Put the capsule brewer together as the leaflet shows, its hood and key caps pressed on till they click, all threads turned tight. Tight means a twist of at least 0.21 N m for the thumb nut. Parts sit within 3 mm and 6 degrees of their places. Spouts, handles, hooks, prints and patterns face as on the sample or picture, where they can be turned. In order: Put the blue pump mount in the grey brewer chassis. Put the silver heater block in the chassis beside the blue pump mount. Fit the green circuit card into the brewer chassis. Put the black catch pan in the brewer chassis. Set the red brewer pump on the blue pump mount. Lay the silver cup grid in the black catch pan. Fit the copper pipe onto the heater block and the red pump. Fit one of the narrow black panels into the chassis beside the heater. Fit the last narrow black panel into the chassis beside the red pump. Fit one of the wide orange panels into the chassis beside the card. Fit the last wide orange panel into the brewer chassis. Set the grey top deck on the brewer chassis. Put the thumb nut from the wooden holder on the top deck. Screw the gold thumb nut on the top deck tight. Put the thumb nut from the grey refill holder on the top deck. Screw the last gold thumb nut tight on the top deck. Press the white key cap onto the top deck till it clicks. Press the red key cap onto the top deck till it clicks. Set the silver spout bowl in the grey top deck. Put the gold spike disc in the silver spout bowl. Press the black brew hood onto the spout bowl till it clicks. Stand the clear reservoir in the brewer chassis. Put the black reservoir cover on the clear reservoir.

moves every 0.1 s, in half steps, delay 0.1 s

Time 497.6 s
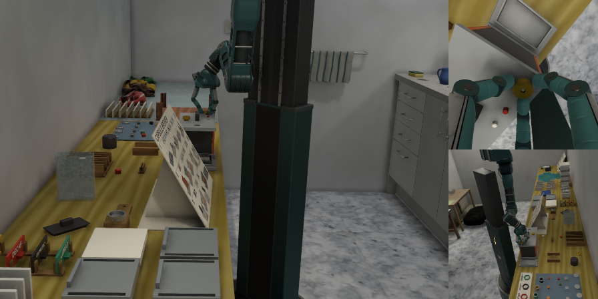C516 R489608784500600500599500511029t500478652i519511652m480511652e517567723

Rt500504500i496498500m504498500
Rt500499500i499499499m501500500
Rt500510495i485492492m514492493
Rt500521489i473485482m526485483
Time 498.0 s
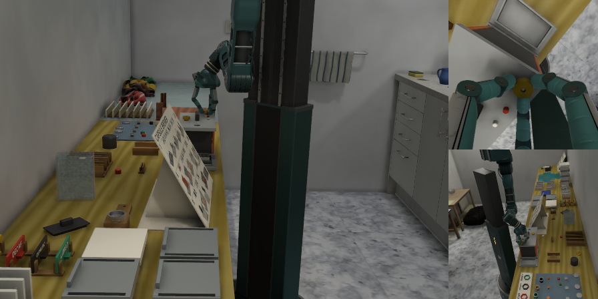C516 R489608784500600500599500510022t500480652i517510652m483510652e517567723

Rt500521489m526485483
R500498500500516500500t500521489i473484482m527485482
R502498499500546500500t500524487i470483479m529483479
R502498499500568500500t500526485i467481475m532481475
R500498500500576500500t500528483i466480473m534480473
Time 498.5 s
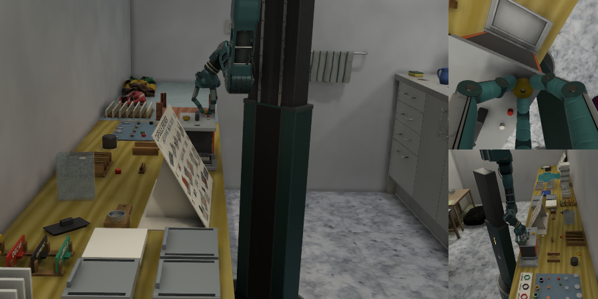C516 R489608784501600500599499489021t500481651i516509652m483510652e517567721

R499498498501576502500i467481474
R500498500503576501500
R500500500502560499500
R497500497500530500500
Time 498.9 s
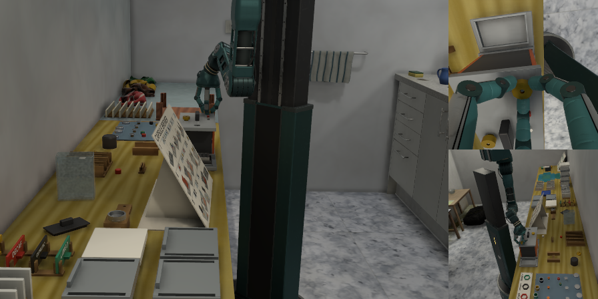C516 R490608785500600500580500440020t500481651i514508651m482510652e518569713

Ri470482476
Rm535479472
hold
Rt500515493i482490490m520488489
